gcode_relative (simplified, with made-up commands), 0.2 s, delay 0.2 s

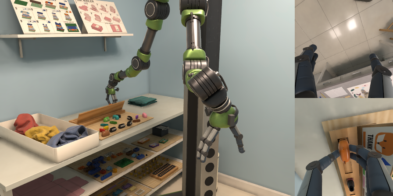R 286 -717 74, -3 5 -100, -48 87 6, 19, tips 0 -17 144, 12 19 146, -12 19 146. L 253 741 270, 0 0 -100, -100 0 0, 126, tips 0 75 145, 12 -74 147, -12 -74 147. Base. Camera 732 1393 632, -33 -92 -23, -94 34 -1

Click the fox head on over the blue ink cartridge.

T1 G91 G1 X-0.9 Y0.6 Z-3.2 A0.0 B0.0 C0.0 S4.2
T1 M100 (thumb) 0.0 0.5 -1.0
T1 M100 (middle) 0.0 1.3 0.9
T2 G91 G1 X-0.3 Y-0.3 Z0.3
